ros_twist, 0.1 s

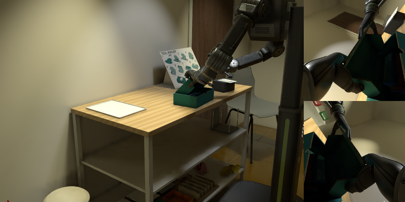R 457 -86 947, 68 27 -68, 35 70 62, 49, tips 12 9 105, 17 71 105, 3 71 105, -10 68 102, -23 70 91. L 453 92 948, 68 -24 -69, -38 69 -62, 52, tips 12 -7 104, 17 -72 105, 3 -70 105, -10 -66 102, -23 -68 92. Base. Camera -420 1663 1339, 57 -78 -27, -81 -59 -1

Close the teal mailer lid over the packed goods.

right_twist: {linear: {x: -0.021, y: 0.009, z: -0.041}, angular: {x: 0.03, y: -0.19, z: -0.01}}
right_gripper: {position: 0.045}
right_thumb: {thumb_x: 0.001, thumb_y: -0.011, thumb_z: 0.000}
right_index: {index_x: 0.000, index_y: 0.000, index_z: 0.000}
right_middle: {middle_x: 0.000, middle_y: 0.000, middle_z: 0.000}
right_ring: {ring_x: 0.000, ring_y: -0.016, ring_z: 0.000}
right_little: {little_x: 0.000, little_y: 0.000, little_z: 0.000}
left_twist: {linear: {x: -0.027, y: 0.050, z: 0.062}, angular: {x: 0.00, y: 0.00, z: 0.00}}
left_gripper: {position: 0.050}
left_thumb: {thumb_x: 0.000, thumb_y: 0.000, thumb_z: 0.000}
left_index: {index_x: 0.000, index_y: 0.000, index_z: 0.000}
left_middle: {middle_x: 0.000, middle_y: 0.000, middle_z: 0.000}
left_ring: {ring_x: 0.000, ring_y: 0.000, ring_z: 0.000}
left_little: {little_x: 0.000, little_y: 0.000, little_z: 0.000}
cmd_vel: {linear: {x: 0.000, y: 0.000}, angular: {z: 0.00}}
